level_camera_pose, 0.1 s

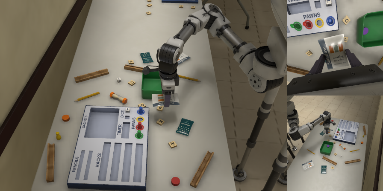R 97 936 976, 0 100 0, -5 0 100, 66. Base. Camera 1056, 0 69 73, 100 -1 0
R524734494500600500495500600066 B500500500

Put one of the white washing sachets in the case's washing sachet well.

R511733490500600500497500600066
